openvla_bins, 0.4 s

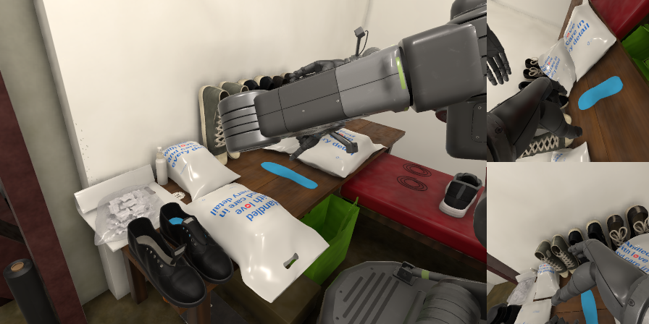R 198 -265 962, -80 57 -18, -49 -44 75, 96, tips 15 -12 123, 21 106 124, 4 106 125, -13 107 122, -28 104 102. L 174 -38 941, -49 57 66, -46 48 -75, 55, tips 15 1 124, 15 -94 125, 6 -43 74, -10 -40 66, -22 -39 60. Camera 558, 5 -87 -49

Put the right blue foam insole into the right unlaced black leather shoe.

128 128 128 128 128 128 255 128 128 128 128 128 128 128 128 128 128 128 128 128 128 128 154 126 152 118 161 159 147 128 128 128 128 128 128 128 128 128 128 128 128 128 128 128
